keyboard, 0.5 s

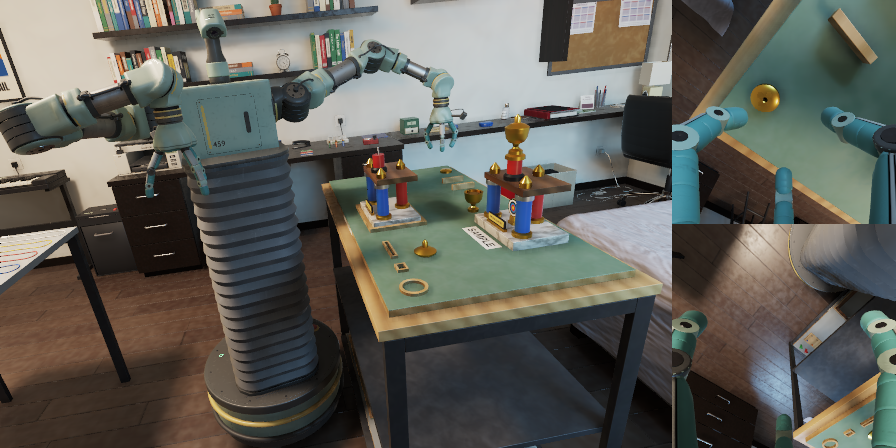R -385 230 919, 0 100 0, 94 0 33, 142, tips 0 -82 147, 71 41 147, -71 41 147. L 383 331 1561, 0 100 0, -17 0 -99, 75, tips 0 46 147, 39 -23 146, -39 -23 147. Base. Camera 463, -4 37 93, 99 10 0

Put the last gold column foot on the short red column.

L> d15 f45 w33 q6 x1
